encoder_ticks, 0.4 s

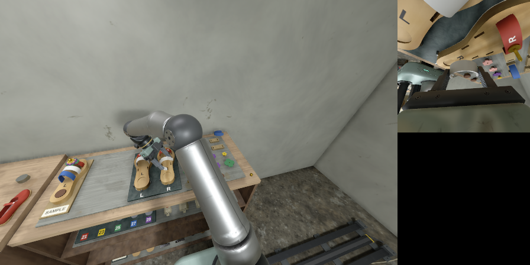R joints -19 41 18 79 -25 97 -18, 497 189 94, -31 -51 -80, 86 -52 1, 67. Torso joints 463. Base. Camera 17 130 624, 77 -19 -60, -24 -97 0
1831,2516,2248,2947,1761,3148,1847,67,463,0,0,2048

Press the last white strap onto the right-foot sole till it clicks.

1921,2391,2259,3083,1886,2868,1959,50,463,0,0,2048
